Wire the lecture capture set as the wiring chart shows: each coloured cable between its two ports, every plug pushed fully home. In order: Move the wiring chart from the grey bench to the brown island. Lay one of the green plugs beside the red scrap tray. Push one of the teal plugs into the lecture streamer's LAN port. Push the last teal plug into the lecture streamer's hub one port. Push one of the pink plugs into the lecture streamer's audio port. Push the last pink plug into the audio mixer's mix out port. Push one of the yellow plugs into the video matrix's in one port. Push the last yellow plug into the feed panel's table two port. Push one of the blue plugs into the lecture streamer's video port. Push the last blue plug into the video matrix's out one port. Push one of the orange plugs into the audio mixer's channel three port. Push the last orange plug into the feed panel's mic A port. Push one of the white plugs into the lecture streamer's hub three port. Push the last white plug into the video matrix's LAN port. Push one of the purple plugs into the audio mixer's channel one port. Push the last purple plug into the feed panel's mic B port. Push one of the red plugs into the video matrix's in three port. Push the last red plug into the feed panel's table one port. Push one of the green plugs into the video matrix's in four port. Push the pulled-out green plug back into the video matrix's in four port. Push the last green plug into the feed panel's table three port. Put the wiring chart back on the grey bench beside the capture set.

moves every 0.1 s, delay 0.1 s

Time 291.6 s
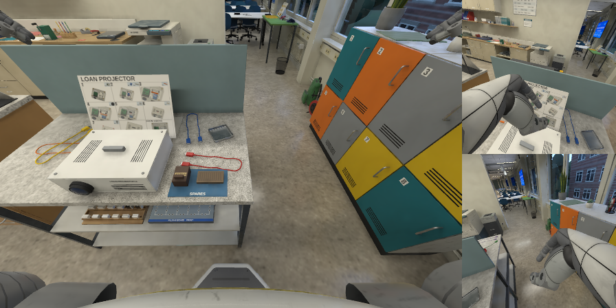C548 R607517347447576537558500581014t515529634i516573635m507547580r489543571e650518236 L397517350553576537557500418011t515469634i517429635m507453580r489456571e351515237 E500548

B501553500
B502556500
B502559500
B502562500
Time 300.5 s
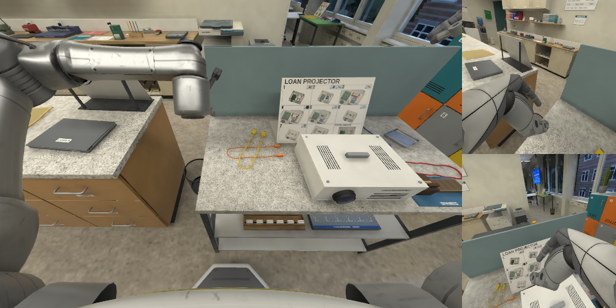C548 R607517347448577537558500581014t515529634i516573635m507547580r489543571e650518235 L486581375537575555583500444020t514475634i517424635m507453580r489456571e408530330 E500548

L548543515500493500500e566519522
L547543517501493500500e565520516
L546544517501493500500e567521511
L544542518500494500500e563523506
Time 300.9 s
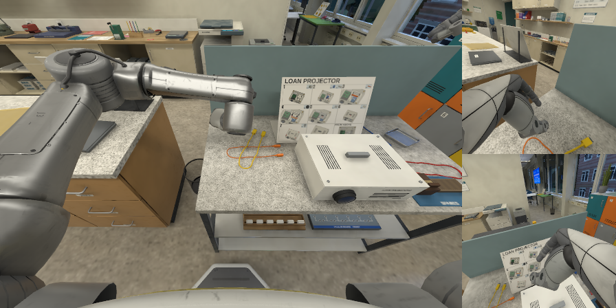C549 R607516347447576537558500581014t515529634i516573635m507547580r489543571e650517235 L506599382531575559588500453020t514475634i517424635m507453580r489456571e436538337 E500548

L540541518500494499500e557528502
L532537516500495499500e545531498
L524530515501496499500
L515523514
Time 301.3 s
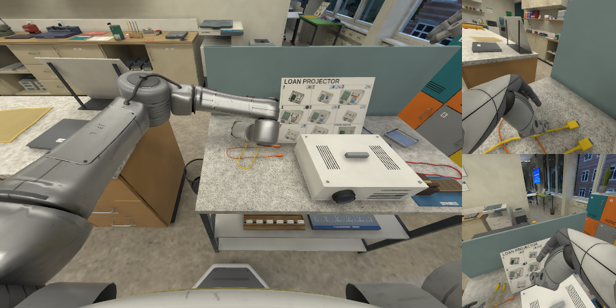C548 R607517347447576537558500581014t515529634i516573635m507547580r489543571e649518235 L522616389526575561592500460020t514475634i517424635m507453580r489456571e456550337 E500548

L509518512
L503509507500500500500
hold
L498499500
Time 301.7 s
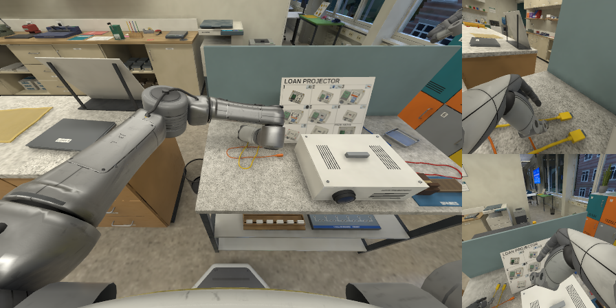C549 R607516347447577537558500581014t515529634i516573635m507547580r489543571e649518235 L526623393525574562592501462020t514475634i517424635m507453580r489456571e461554336 E500548

hold
L499500502
L503501512500501500500
L507504522500502500500
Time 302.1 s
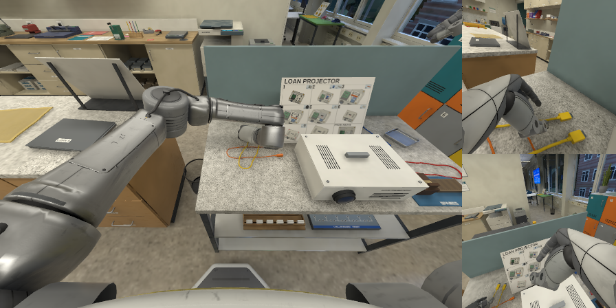C548 R607516347447576537558500581014t515529634i516573635m507547580r489543571e649518235 L527623394526574562592500461020t514475634i517424635m507453580r489456571e461554336 E500548

L509506528500502499500
L510508528500503499500
L508509525
L506510519500502500500
